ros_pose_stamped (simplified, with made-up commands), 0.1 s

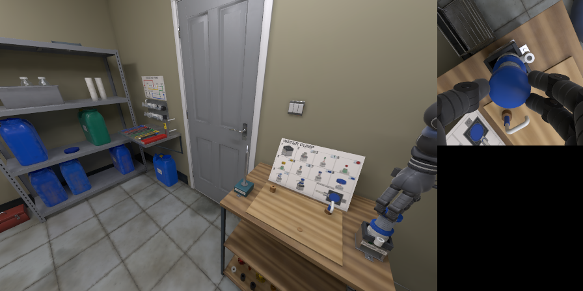R 799 -191 209, -2 0 -100, -83 56 1, 43, tips 0 -35 176, 15 30 177, -15 30 177. Base. Camera 128 53 641, 70 57 -42, 63 -78 -1
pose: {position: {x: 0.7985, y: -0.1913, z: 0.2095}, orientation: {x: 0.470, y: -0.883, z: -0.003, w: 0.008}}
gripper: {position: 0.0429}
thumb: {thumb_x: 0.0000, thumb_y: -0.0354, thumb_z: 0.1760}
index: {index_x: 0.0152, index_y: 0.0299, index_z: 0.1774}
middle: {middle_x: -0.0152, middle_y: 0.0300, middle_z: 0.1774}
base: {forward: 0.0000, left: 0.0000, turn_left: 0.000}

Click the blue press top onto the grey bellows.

pose: {position: {x: 0.7983, y: -0.1908, z: 0.2060}, orientation: {x: 0.470, y: -0.883, z: -0.003, w: 0.008}}
gripper: {position: 0.0281}
thumb: {thumb_x: 0.0000, thumb_y: -0.0074, thumb_z: 0.1660}
index: {index_x: 0.0152, index_y: 0.0089, index_z: 0.1704}
middle: {middle_x: -0.0152, middle_y: 0.0089, middle_z: 0.1704}
base: {forward: 0.0000, left: 0.0001, turn_left: 0.000}
